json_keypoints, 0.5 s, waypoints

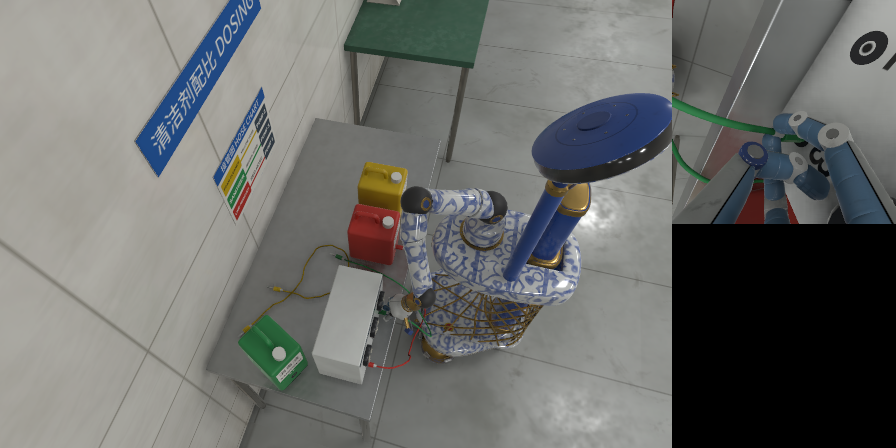R 335 356 857, 49 0 -87, 87 1 49, 20, tips 0 28 101, 10 -8 143, -9 -9 143. Base. Camera 203 1005 2559, 21 -49 -85, -96 -29 -8
{"arm": {"points": [276.1, 355.4, 961.2, 318.0, 355.6, 847.0, 352.7, 356.0, 866.8], "thumb": [0.0, 27.9, 100.8], "index": [10.2, -8.4, 142.8], "middle": [-9.5, -8.5, 142.6]}, "base": [0.0, 0.0, 0.000]}

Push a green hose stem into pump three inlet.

{"arm": {"points": [287.6, 355.1, 960.6, 335.9, 355.2, 849.9, 358.6, 355.4, 863.0], "thumb": [0.0, 27.8, 101.5], "index": [-5.7, -0.8, 137.5], "middle": [5.7, -0.9, 138.3]}}
